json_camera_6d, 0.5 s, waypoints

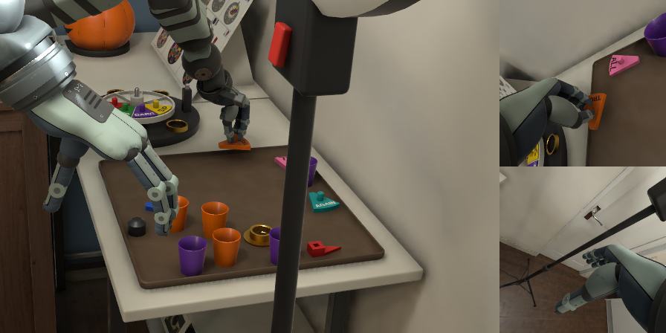R -121 35 707, -6 89 44, 99 10 -6, 81, tips 13 -10 103, 18 89 104, 3 90 105, -11 90 102. L -31 -58 1586, -6 89 44, -55 34 -77, 3, tips 13 -31 104, 20 -49 105, 5 -46 104, -8 -34 49. Base. Camera 707, 6 -90 -44
{"right": {"position": [-0.121, 0.035, 0.707], "rotation": [0.095, -0.435, 0.895, 0.993, 0.100, -0.057], "gripper": 0.081, "thumb": [0.013, -0.010, 0.103], "index": [0.018, 0.089, 0.104], "middle": [0.003, 0.090, 0.105], "ring": [-0.011, 0.090, 0.102]}, "left": {"position": [-0.031, -0.058, 1.586], "rotation": [0.836, 0.288, -0.467, -0.545, 0.341, -0.766], "gripper": 0.003, "thumb": [0.013, -0.031, 0.104], "index": [0.020, -0.049, 0.105], "middle": [0.005, -0.046, 0.104], "ring": [-0.008, -0.034, 0.049]}, "base": [0.000, 0.000, 0.000]}

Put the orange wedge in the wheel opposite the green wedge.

{"right": {"position": [-0.121, 0.035, 0.708], "rotation": [0.095, -0.435, 0.895, 0.993, 0.100, -0.057], "gripper": 0.081, "thumb": [0.013, -0.010, 0.103], "index": [0.018, 0.089, 0.104], "middle": [0.003, 0.090, 0.105], "ring": [-0.011, 0.090, 0.102]}, "left": {"position": [-0.096, -0.127, 1.639], "rotation": [0.949, 0.190, -0.251, -0.312, 0.464, -0.829], "gripper": 0.000, "thumb": [0.014, -0.044, 0.099], "index": [0.018, -0.040, 0.102], "middle": [0.005, -0.041, 0.102], "ring": [-0.008, -0.035, 0.047]}, "base": [0.000, 0.000, 0.000]}
